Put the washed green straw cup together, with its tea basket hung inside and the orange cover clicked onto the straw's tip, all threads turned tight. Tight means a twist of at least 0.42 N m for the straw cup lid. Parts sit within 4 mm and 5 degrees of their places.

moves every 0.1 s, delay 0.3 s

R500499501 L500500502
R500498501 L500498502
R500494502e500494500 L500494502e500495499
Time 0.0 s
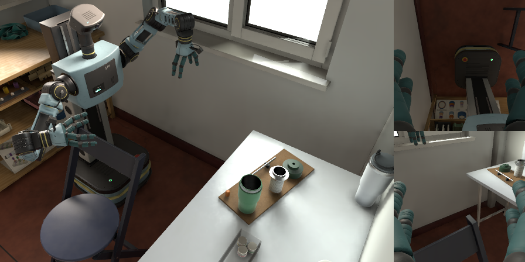C541 R398700478589507544544505410112t519434631i519566631m481566631r481434631e322750502 L486695579500600500442500419112t519566631i519434631m481434631r481566631e450664642

R499488502e500489500 L499488501e500489499
R499481502e500482500 L499482501e501482499
R499475502e501476500 L499476502e501478499
R500470501e501472498 L500471502e500475497
R500468501e501470498 L500468502e499474496
R500468501e500470498 L500469501e499474496
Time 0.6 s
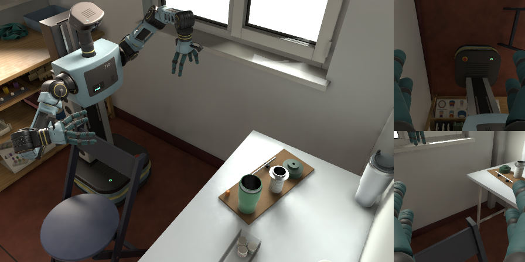C541 R398696478589507544544505410112t519434631i519566631m481566631r481434631e322745502 L486691579500600500442500419112t519566631i519434631m481434631r481566631e450659642

R500470502e500472499 L499471501e500474497
R500472502e500473500 L499473501e500474498
R500472502e501473500 L500473502e500474498
R499474501e500474500 L500474502e501474499
R499473501e500474500 L500473502e501474499
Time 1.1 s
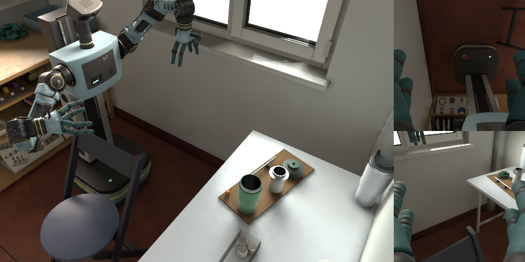C541 R398683478589507544544505410112t519434631i519566631m481566631r481434631e322732501 L486678579500600500442500419112t519566631i519434631m481434631r481566631e450647641

R499473502e500473500 L500473501e501474499
R500472502e501472500 L499472501e501473499
R500472502e501472500 L499472502e500473499
R500472502e501473500 L499473502e500474499
R500473502e500473500 L500474502e500475499
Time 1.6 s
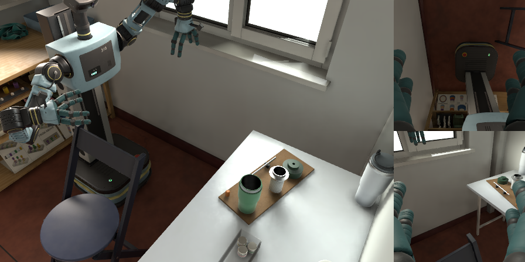C541 R398672478589507544544505410112t519434631i519566631m481566631r481434631e322721501 L486666579500600500442500419112t519566631i519434631m481434631r481566631e450636641

R500473502e500473500 L500473502e500475498
R499473501e500473500 L500473502e500475498
R499474501e501474500 L499474502e500475499
R499473501e501474500 L499475502e501475499
R500474502e501474500 L500475502e501475499
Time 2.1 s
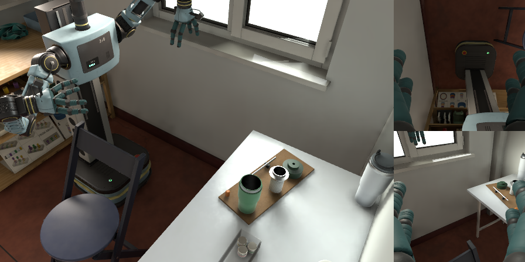C541 R398660478589507544544505410112t519434631i519566631m481566631r481434631e322709501 L486655579500600500442500419112t519566631i519434631m481434631r481566631e450624642

R500477502e500476501 L500478501e501475500
R500482502e500480502 L500483501e502477501
R500488502 L499489502e501485501
hold
hold
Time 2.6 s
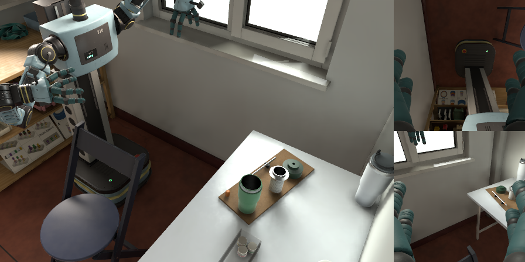C541 R398650478589507544544505410112t519434631i519566631m481566631r481434631e322699502 L486645579500600500442500419112t519566631i519434631m481434631r481566631e450613642

hold
hold
B503502498
R499499502 L500499502 B508505495
B514509492
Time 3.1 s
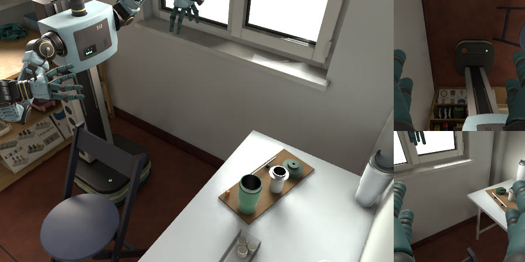C541 R398648478589507544544505410112t519434631i519566631m481566631r481434631e322698502 L486643579500600500442500419112t519566631i519434631m481434631r481566631e450611642

L503501501 B520512488
B526515485
B532519482
B537522479
B541524476
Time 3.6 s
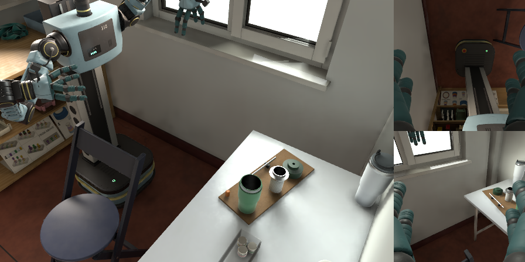C541 R403648476591507541541505409112t519434631i519566631m481566631r481434631e328698502 L495643573500600500439500421112t519566631i519434631m481434631r481566631e461612638

B545526473
B549528471
B552530470
B555532468
B558533466
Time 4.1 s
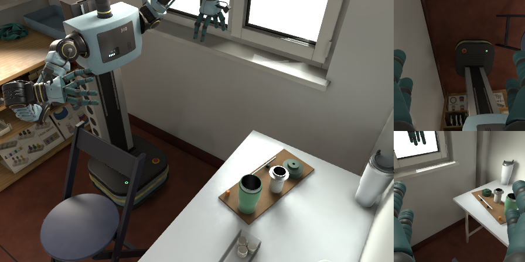C541 R416648470594507532532505405112t519434631i519566631m481566631r481434631e344698503 L517643557500600500432500427112t519566631i519434631m481434631r481566631e489612625

B559534466
B560535465
B560535465
B560535465
B559534466
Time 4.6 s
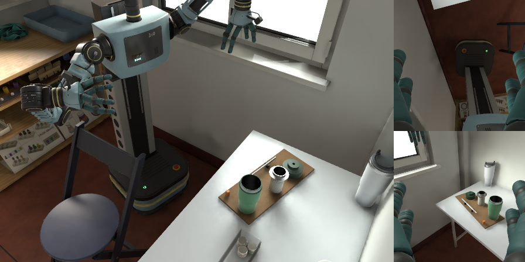C541 R433648458598507520519505402112t519434631i519566631m481566631r481434631e366698501 L544643533500600500423500436112t519566631i519434631m481434631r481566631e526611603

B558533466
B556532467
B553531469
B550529471
B546527473
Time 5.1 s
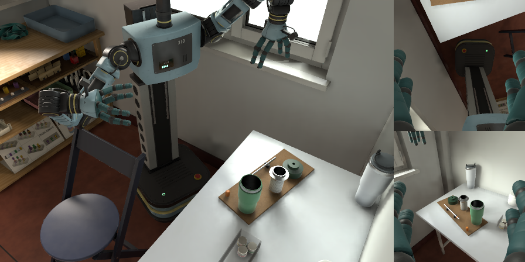C541 R449648445600507507506505400112t519434631i519566631m481566631r481434631e387698496 L569643504500600500415500447112t519566631i519434631m481434631r481566631e559611577

B542524476
B537522479
B532519481
B527516484
B521513487
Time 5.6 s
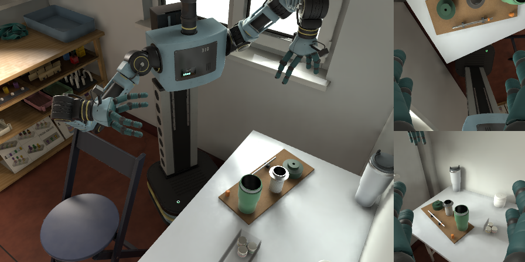C541 R459648433600507497497505400112t519434631i519566631m481566631r481434631e403698490 L585643480500600500410500455112t519566631i519434631m481434631r481566631e582611554

B515509491
B510506495
hold
hold
hold
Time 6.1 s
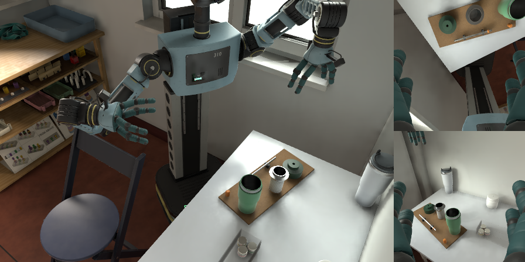C541 R464648428599507493492505400112t519434631i519566631m481566631r481434631e410698487 L591643469500600500409500459112t519566631i519434631m481434631r481566631e592611543

hold
hold
hold
hold
hold
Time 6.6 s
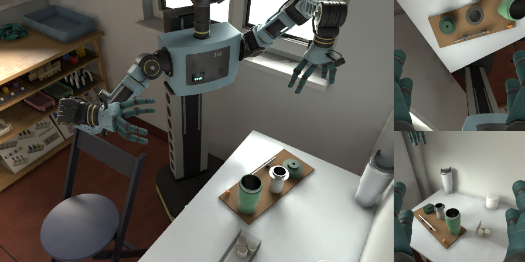C541 R463648428600507493492505400112t519434631i519566631m481566631r481434631e410698487 L590643469500600500409500459112t519566631i519434631m481434631r481566631e592611543

hold
R505506504500501500500t500505500i500495500m500495500r500505500 L499510501496504500500t500488500i500512500m500512500r500488500
R512516506499502500500 L498523499491509501500e522505516
R523531510499503500500t500505500 L496542496483517502500t500489500i500511500m500511500r500489500e539512529
R532544513499504500500t500503501i500494502m500494502r500506502 L494558495476524502500t500489499i500510499m500510499r500490499
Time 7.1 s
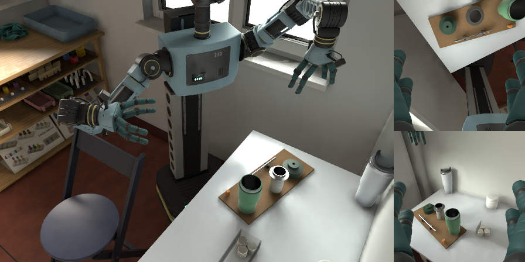C541 R464649428599507492492505400112t519435631i519565631m481565631r481435631e410698487 L590643469500600499408500460112t519564631i519436631m481436631r481564631e592611543

R538554516499505501500t500511502i500483503m500483503r500517503 L491570494471529503500t500489500i500511500m500511500r500489500
R540558517499506501500t500503501i500495501m500495501r500505501 L488576494469532503500t500490500i500511500m500511500r500489500
R540560517498506501500t500507501i500490501m500490501r500510501 L487578493467532503500t500492500i500514500m500514500r500486500e549553532
R540561517498506500500t500494498i500509497m500509497r500491497 L487579493467532503500t500497500i500503500m500503500r500497500
R541561517499506500500 L487578493467530503500t500489499i500515499m500515499r500485499e537565522
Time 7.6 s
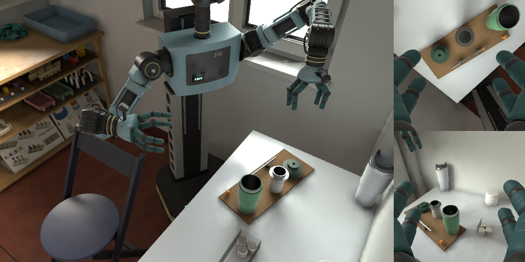C541 R477667432599507486485504401089t519446633i519551634m481551634r481449634e416713499 L588668465492595469401490495075t519545631i519454631m481454631r481546631e611620557

R543560516499506500500i500509498m500509498r500491498 L488576493468527503500t500501500i500498500m500498500r500502500e529564517
R546558515499505501500 L489573494473522503500e519554508
R548556513499504501500 L491569495479517503500
R550555511499504501500 L493565496485511502500
R551554510499504501500 L494559496489508501500
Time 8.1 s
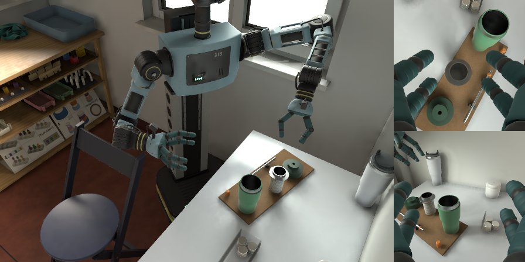C541 R495693438597506477476502403103t519440631i519559631m481559631r481441631e425725517 L582700461469572438408494540062t519540631i519462631m481462631r481538631e626645565

R551553509e529509520 L495548498493505501500
R549549509500503501500 L497535499495503500500
R540540508 L498520500
R529529506500502501500 L499509500
R515517503
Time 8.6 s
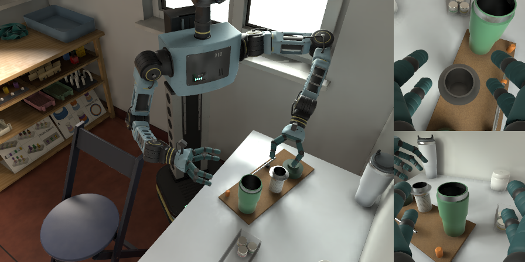C541 R517716442596506471471500404104t519440631i519560631m481560631r481440631e437730527 L580723459459562432414499551068t519542631i519458631m481458631r481542631e627657561

R506508502
hold
hold
hold
hold
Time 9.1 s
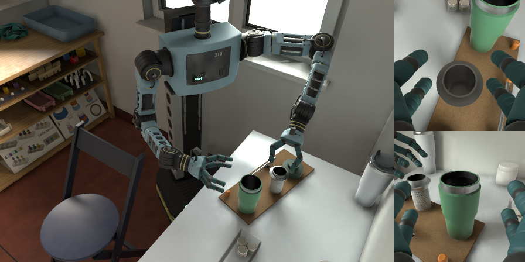C541 R525724443595507470470500405104t519440631i519560631m481560631r481440631e441730529 L580726458459561432414500551068t519542631i519458631m481458631r481542631e627658560

hold
hold
R498499501 L498499501
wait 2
R499499500
L499499501
hold
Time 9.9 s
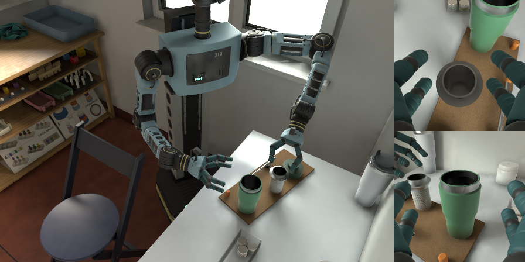C541 R524724443595507470470500405104t519440631i519560631m481560631r481440631e441730529 L579725459459561432414500551068t519542631i519458631m481458631r481542631e627658560

hold
L498502499
L497505497
L496510495e499511493
L496514494e499515492
L497514495e498512492
L498512497t500494500i500505500m500505500r500495500e498507493
L499508499t500488500i500511500m500511500r500489500e499504495
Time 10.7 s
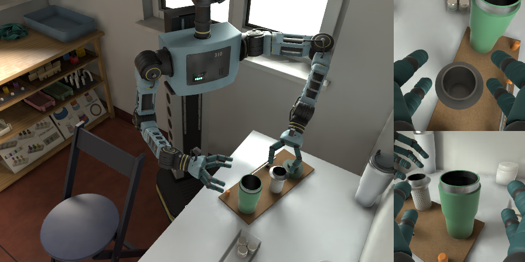C541 R524724443595507470470500405104t519440631i519560631m481560631r481440631e441730529 L579728457459561432414500551068t519542631i519458631m481458631r481542631e627660558

Lt500488500i500512500m500512500r500488500e499503497
Lt500499500i500502500m500502500r500498500
L499500501t500491498i500515497m500515497r500485497
Lt500481495i500529491m500530491r500470491
Lt500470489i500542481m500543481r500456481
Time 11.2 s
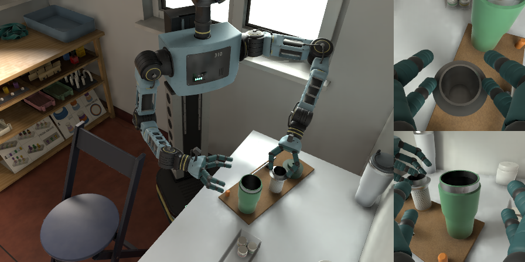C541 R524724443595507470470500405104t519440631i519560631m481560631r481440631e441730529 L578732456459561432414500551048t519531631i519467631m481467631r481533631e626662556

Lt500480492i500530486m500540483r500460483
Lt500514504i500481506m500502500r500496500
Lt500519507m500503500r500496500
Lr500495500
L499498500m500505500r500493500
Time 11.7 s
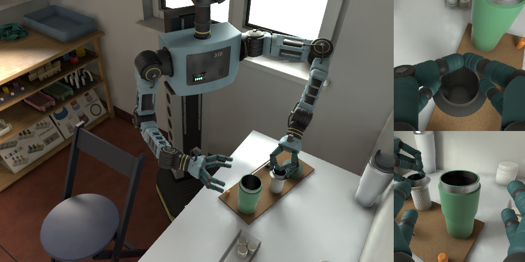C541 R524724443595507470470500405104t519440631i519560631m481560631r481440631e441730529 L578732456459561432414500551000t519510624i519498621m481470631r481531631e626662556

L499493500m500506499
L498483500500499500500m500507499r500492499
L495467498500497500500m500508499r500491499e502489507
L491451496500493500500m500509499
L487438493500490500500m500510499r500490498
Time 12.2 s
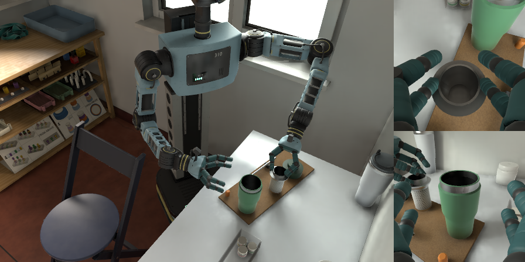C541 R524724443595507470470500405104t519440631i519560631m481560631r481440631e441731529 L578731456459561432414500551039t519528631i519473631m481468632r481532632e626661556

L482432490500486500500r500490498
L477432486499482500500m500511498r500489498
L471438481499478500500m500512498r500489498
L462448474499473500500m500513497r500488497e478477453
L454461469499470500500
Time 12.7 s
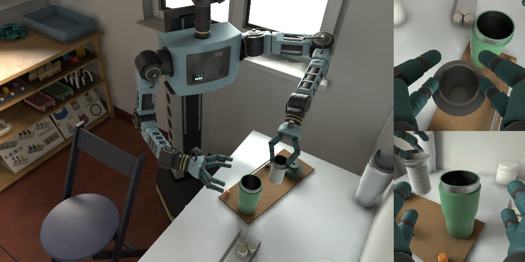C541 R524724443595507470470500405104t519440631i519560631m481560631r481440631e441730529 L574709453468561428408500540040t519528631i519472631m481468632r481531632e626654557

L448476464499469500500m500514497r500487497
L448489466499473500500m500515497
L456498473499479500500r500486497
L469501483499486500500m500516497r500485497
L483502492
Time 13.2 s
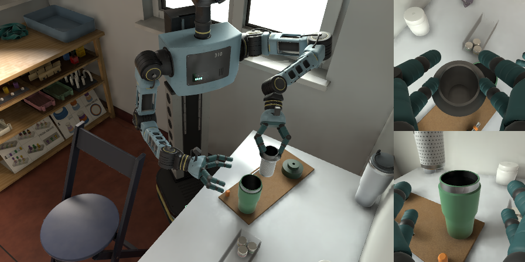C541 R524724443595507470470500405104t519440631i519560631m481560631r481440631e441731529 L557691440499561421400500501040t519528631i519472631m481468631r481531631e611647533

Lm500517496r500484496
L498501501r500483496
Lm500518496
Lm500519496r500482496
hold
